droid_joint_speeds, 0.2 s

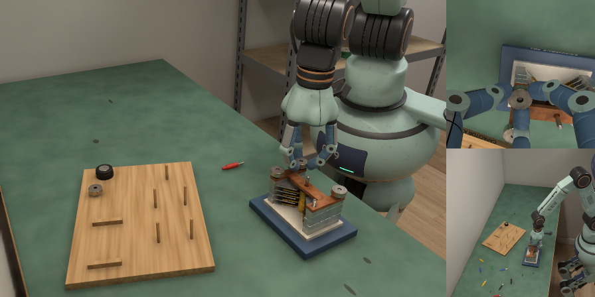R joints -15 8 123 -4 39 -40, 350 97 98, 0 0 -100, 54 84 0, 19, tips 0 -18 147, 15 8 147, -15 9 147. Torso joints 223. Base. Camera 890 457 497, -59 -62 -52, -74 67 3

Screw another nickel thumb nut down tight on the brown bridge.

[-0.01, -0.01, 0.00, -0.01, 0.01, 2.24, 0.97, 0.000, 0.000, 0.000, 0.000, 0.000, 0.000, 0.000, 0.000, 0.000, 0.000, 0.000, 0.000, 0.00]
